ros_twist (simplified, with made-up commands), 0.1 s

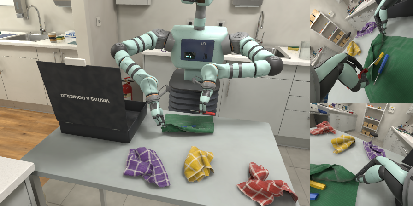R 590 -106 47, -3 47 -88, 100 -5 -6, 0, tips 10 34 105, 14 42 105, 5 38 53. L 493 59 79, 0 0 -100, -100 9 0, 3, tips 16 -27 90, 16 -48 92, 5 -38 54. Base. Camera 1502 36 598, -88 -18 -43, -20 98 1

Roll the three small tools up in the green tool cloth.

right_twist: {linear: {x: 0.028, y: -0.011, z: -0.015}, angular: {x: 0.30, y: 0.08, z: 0.19}}
right_gripper: {position: 0.000}
right_thumb: {thumb_x: 0.000, thumb_y: 0.000, thumb_z: 0.000}
right_index: {index_x: 0.000, index_y: 0.000, index_z: 0.000}
right_middle: {middle_x: 0.000, middle_y: 0.000, middle_z: 0.000}
left_twist: {linear: {x: 0.033, y: -0.084, z: -0.022}, angular: {x: 0.00, y: 0.02, z: 0.42}}
left_gripper: {position: 0.000}
left_thumb: {thumb_x: 0.000, thumb_y: 0.000, thumb_z: 0.000}
left_index: {index_x: 0.000, index_y: 0.000, index_z: 0.000}
left_middle: {middle_x: 0.000, middle_y: 0.000, middle_z: 0.000}
cmd_vel: {linear: {x: 0.000, y: 0.000}, angular: {z: 0.00}}
